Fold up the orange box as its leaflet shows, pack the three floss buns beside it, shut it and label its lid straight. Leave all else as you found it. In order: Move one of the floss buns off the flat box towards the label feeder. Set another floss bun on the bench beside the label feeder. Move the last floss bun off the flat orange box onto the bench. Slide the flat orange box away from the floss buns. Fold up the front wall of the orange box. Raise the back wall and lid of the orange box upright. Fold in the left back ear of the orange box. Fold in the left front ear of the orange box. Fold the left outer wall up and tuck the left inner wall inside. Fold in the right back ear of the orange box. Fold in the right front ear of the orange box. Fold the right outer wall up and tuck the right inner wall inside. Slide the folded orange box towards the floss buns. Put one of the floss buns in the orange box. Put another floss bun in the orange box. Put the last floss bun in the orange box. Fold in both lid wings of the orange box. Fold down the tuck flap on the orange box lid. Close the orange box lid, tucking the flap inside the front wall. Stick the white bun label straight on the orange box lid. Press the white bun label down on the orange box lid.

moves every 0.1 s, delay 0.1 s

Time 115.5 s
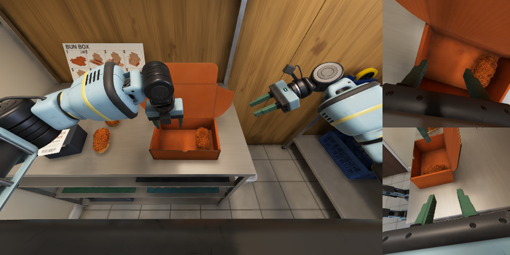C549 R558583340420560500500500600043e619570267 L467594327497598521599500513079e400552290 E500550

L436501500499494500503e451498472
L436501500500494500500e454498469
L436501500500494501503
L437501500500494501500
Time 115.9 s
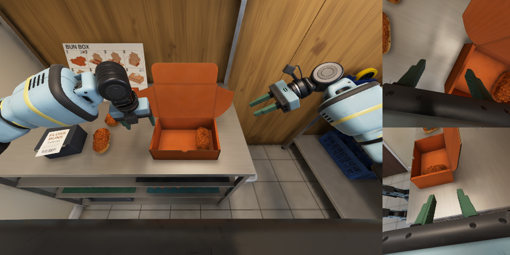C549 R558583340420560500500500600043e619570267 L443594327496598521598500521085e380551277 E500550

L437501501500494500503
L437502500500494500500
L437504500500495500500
L439511500500497501500e476495465
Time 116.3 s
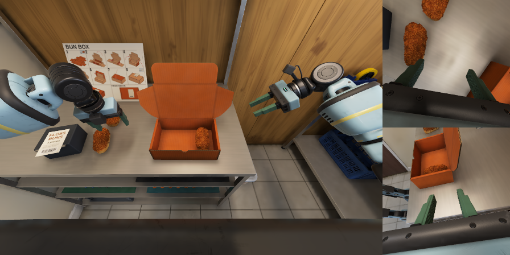C549 R558583340420560500500500600043e619570267 L416595328495598520596499529088e366550262 E500550

L444518500
L466513500
L488505500
hold
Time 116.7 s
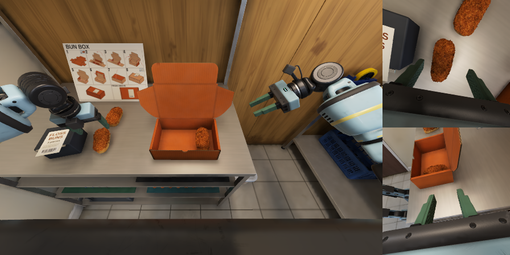C549 R558583340420560500500500600043e620570267 L401600328494598520595500530088e361550253 E500550

hold
hold
hold
L501500500
hold
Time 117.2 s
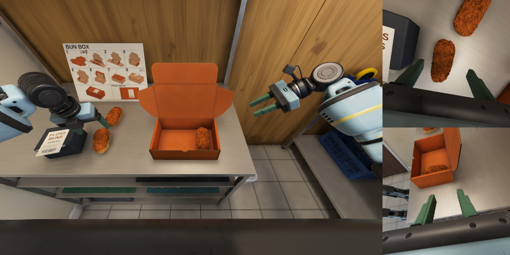C549 R558583340420560500500500600043e619570267 L401600328494598520595500530088e361550253 E500550

L501500499
hold
L500500500
hold
L499506500
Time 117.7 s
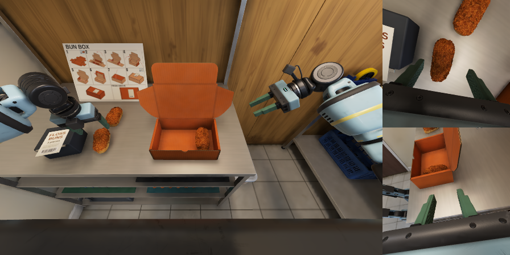C549 R558583340420560500500500600043e619570267 L401600328494598520595500530088e361550254 E500550

L496517499
L494525499500499500500
L494528499
L496528499500500500490
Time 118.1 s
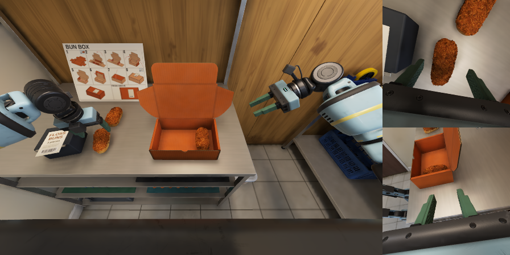C549 R558583340420560500500500600043e619570267 L400608328493598520595500531088e361552252 E500550

L498527499
L499522500500500500467
L500512500
L500504500
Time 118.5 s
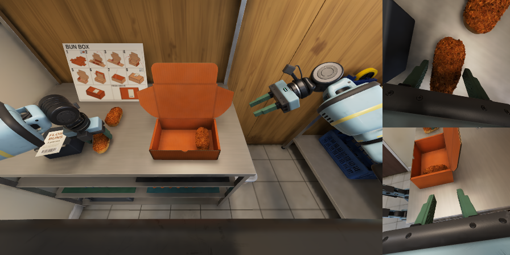C549 R558583340420560500500500600043e619570267 L399618327494598520595500531056e361555252 E500550

L500501500
L500502500500500500497
hold
L500502500
